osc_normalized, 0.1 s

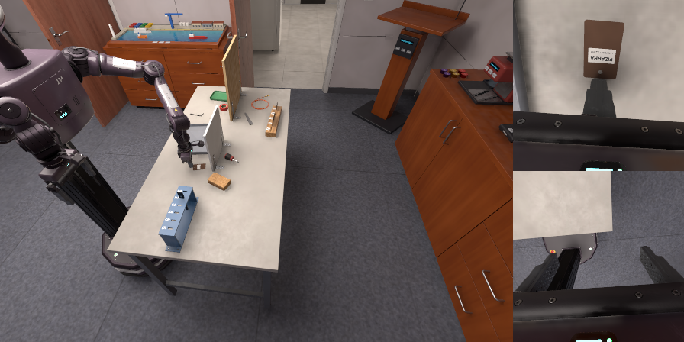R 326 -301 390, 0 0 -100, 0 -100 0, 110. L 470 157 20, 0 0 -100, 21 -98 0, 0. Base. Camera 988 -718 1006, -11 66 -75, 99 13 -4

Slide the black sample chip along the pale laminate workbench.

[0.000, 0.000, 0.000, 0.000, 0.000, 0.000, -1.00, 0.039, 0.008, 0.003, -0.002, 0.001, 0.011, 0.27, 0.000, 0.000, 0.000]
